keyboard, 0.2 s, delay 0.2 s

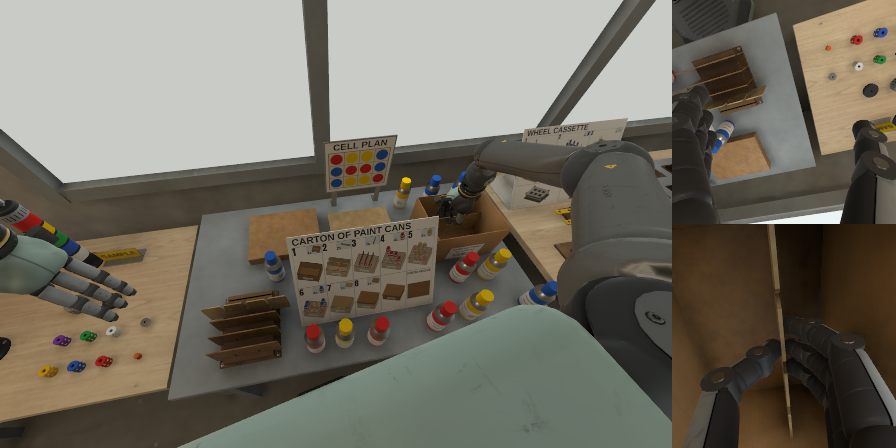R 410 717 578, -3 100 9, -18 -9 98, 0, tips 0 -10 145, 23 7 147, 0 7 147, -23 7 147. L -450 430 173, 1 100 -1, -98 1 18, 126, tips 0 76 145, 23 -74 147, 0 -74 147, -23 -74 147. Base. Camera 804, 0 79 61, 100 0 0

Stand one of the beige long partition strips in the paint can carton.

R> z3 thumb 0 -1 0 index 0 1 0 middle 0 1 0 ring 0 1 0
